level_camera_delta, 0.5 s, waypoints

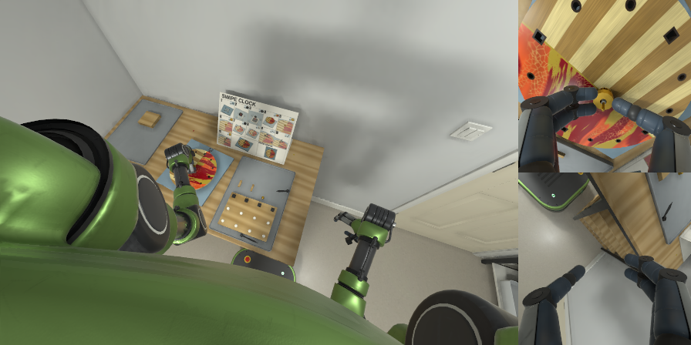R 358 850 181, -25 91 35, -52 -42 74, 56, tips 0 -37 145, 12 36 147, -12 36 147. L -353 921 506, 1 100 -4, -17 4 98, 18, tips 0 18 129, 12 -17 130, -12 -17 130. Base. Camera 1828, 0 89 46, 100 0 0

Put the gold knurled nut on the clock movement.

R500500500500500500501t500500500i500500500 L501503499500501500486t500496498i500504498m500504498 B500500500
